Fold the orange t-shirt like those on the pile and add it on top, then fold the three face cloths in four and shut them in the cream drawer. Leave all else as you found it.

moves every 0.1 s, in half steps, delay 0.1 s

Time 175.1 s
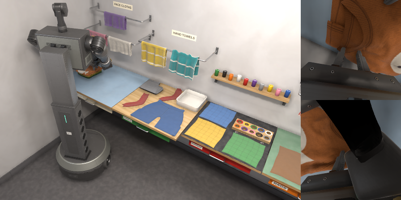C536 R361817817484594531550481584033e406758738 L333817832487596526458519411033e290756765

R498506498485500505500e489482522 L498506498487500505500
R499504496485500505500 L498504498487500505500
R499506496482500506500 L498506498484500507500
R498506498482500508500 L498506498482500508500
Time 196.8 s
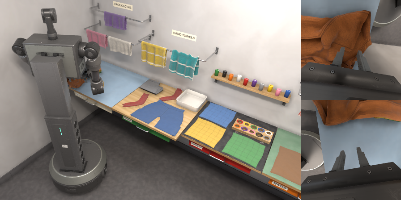C536 R356809742499593536534467588034e396778665 L313820760498600497436497423037e287772692

L506530501495510503500
L506540501495514505500
L502532500
L500518500
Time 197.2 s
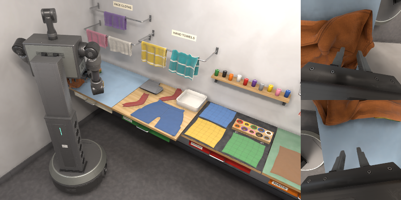C536 R356809742499593536534467588034e396778665 L314826761495600495431493428037e286771694

L500510500
L500510500
L500512500
L500510500
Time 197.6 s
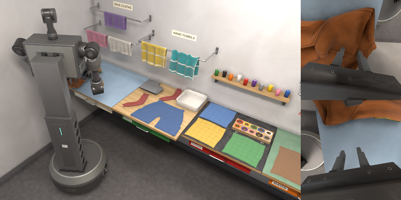C536 R356808742499593536534467588034e396778665 L314829761495600495431493428037e285771695

hold
hold
L503502503
L505502505500500500491
L506500508
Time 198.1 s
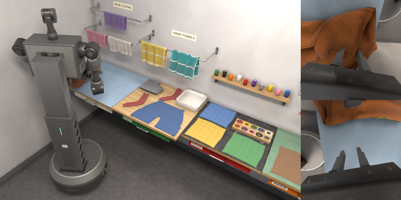C536 R356808742499593536534467588034e396778665 L314829761495600495431493428037e284771695

L506500508500500500483
L509502506
L509502506500500500492
L507500506
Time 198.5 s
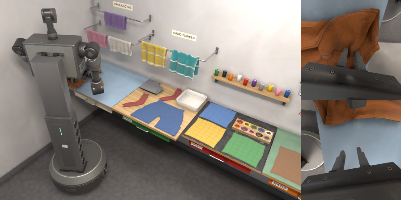C536 R356809742499593536534467588034e396778665 L315829762495600495431493428020e285770697

L505500505
L505500505
hold
hold
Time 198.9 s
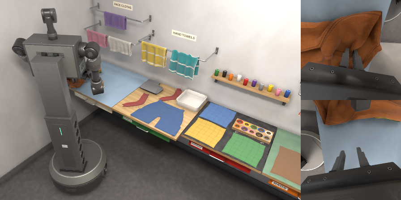C536 R356809742499593536534467588034e396778665 L316829763495600495431493428012e285769699

L500500500500500500494
L500500500500500500494
L500500500500500500494
hold
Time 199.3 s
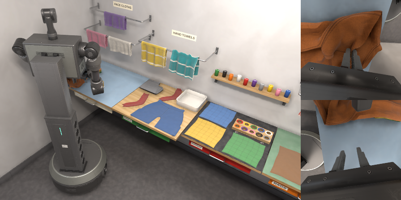C536 R356809742499593536534467588034e396778665 L317829764495600495431493428004e285769699

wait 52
L500498500
L496492501
L493484503
L493480505
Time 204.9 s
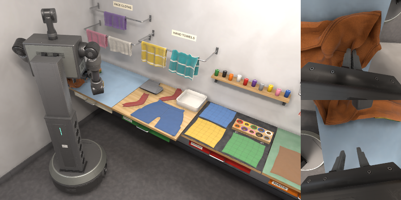C536 R356809742499593536534467588034e396778665 L316828764495600495431493428004e285769699

L492480506
L492480506
L492480506
L495486503
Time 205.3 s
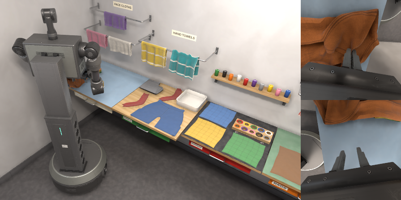C536 R356809742499593536534467588034e396778665 L315824765495600495431493428003e286769699

hold
hold
hold
hold
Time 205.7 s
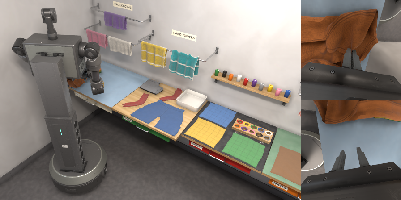C536 R356809742499593536534467588034e396778665 L314823765495600495431493428003e287769699

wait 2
L495492505
L489486512502500500500
L486480515504500501500
L487482513506500501500
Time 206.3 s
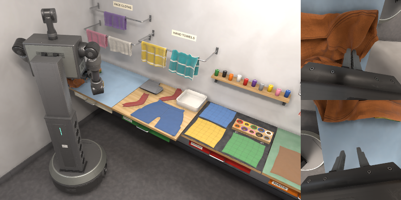C536 R356809742499593536534467588034e396778665 L313821767495600496431494428003e287768699

L487480513506500499500
L487482513504500499500
L484488515504500501500
L482496516506500501500
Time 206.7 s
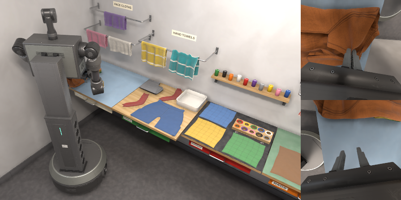C536 R356809742499593536534467588034e396778665 L310817769495600500431496427003e286769699

L480502518506500501500
L480502518506500501500
L480502518506500501500
L481502518506500501500
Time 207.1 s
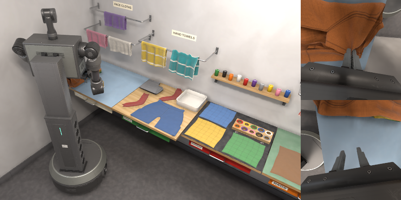C536 R356809742499593536534467588034e396778665 L306818773494600503431498427004e283768701

L487500511
hold
hold
hold
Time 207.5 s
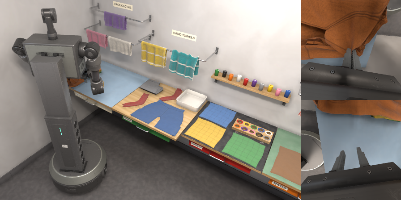C536 R356809742499593536534467588034e396778665 L304818775493600505431499427004e280768702

hold
L502510498
L503520497498500498500
L503526497
L503524495498500498500
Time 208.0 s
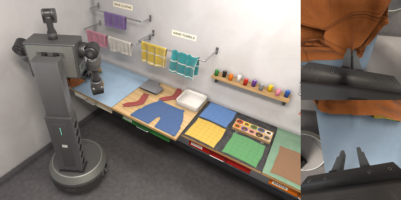C536 R356809742499593536534467588034e396778665 L304820774494600505431500427003e280768702

L505524495498500498500
L505522495497500497517
L499514494
L492504490500502500525
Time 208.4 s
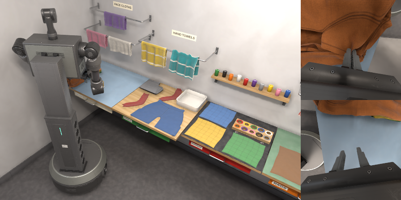C536 R356809742499593536534467588034e396778665 L305825774496600503431499427009e279768702

L491500488
L491498488500500500500
L492498490
L494494492500500498508
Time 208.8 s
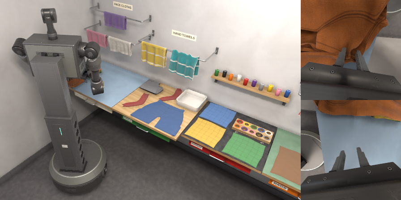C536 R356809742499593536534467588034e396778665 L303825771496600503431499428028e279770699

L500476500504498499500
L507458506509496498500
L510446510511494496500
L511446517511494496500
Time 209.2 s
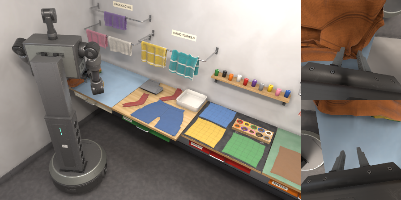C536 R356809742499593536534467588034e396778665 L303819772497600507432503427036e280771697

L522454538509496496500
L538462560509498496500
L547468574509498496500
L547472574507498495500
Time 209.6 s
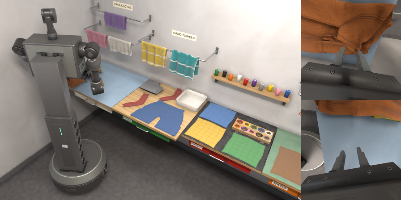C536 R356808742499593536534467588034e396778665 L309810780500599514434510425036e283768701

L542484569505498497500
L539498562
L538506560e513452558
L536508557
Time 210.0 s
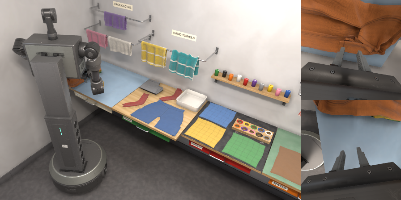C536 R356808742499593536534466588034e396778665 L317808794501599517435513425036e284759715

L523506536
L509502514
hold
hold
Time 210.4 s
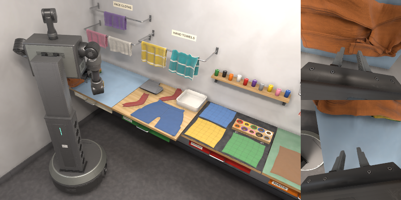C536 R356809742499593536534467588034e396778665 L321809801501599517435513425036e287752723

hold
hold
L505524497509494488500
L509546496515490479500
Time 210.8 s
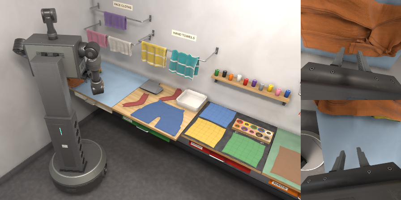C536 R356809742499593536534467588034e396778665 L321809801501598518436514425036e287752723

L504546493512492482500
L500524498
L500514500
L502512500
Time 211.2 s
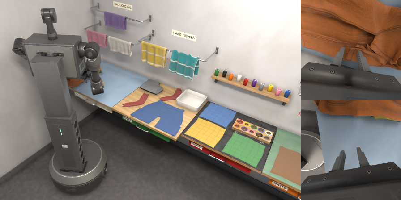C536 R356808742499593536534467588034e396778665 L322817800510596525441526423036e284758717

L502512500
L500510500
hold
hold
